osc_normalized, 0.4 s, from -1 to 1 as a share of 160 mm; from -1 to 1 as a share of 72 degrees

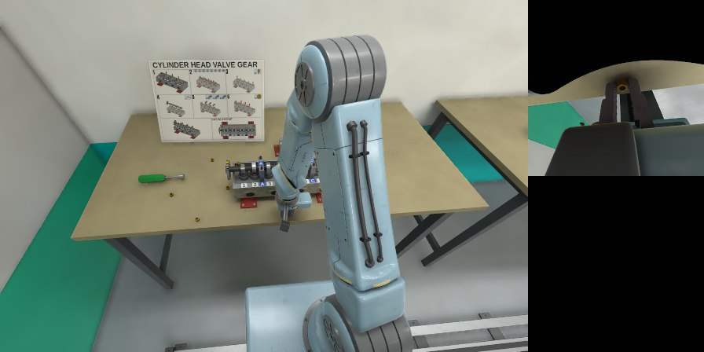R 401 79 15, -1 0 -100, 3 -100 0, 17. Base. Camera 17 178 673, 64 -5 -76, -8 -100 0

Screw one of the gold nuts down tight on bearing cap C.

[0.004, -0.009, -0.004, 0.000, 0.000, 0.000, 0.79, 0.000, 0.000, 0.000]
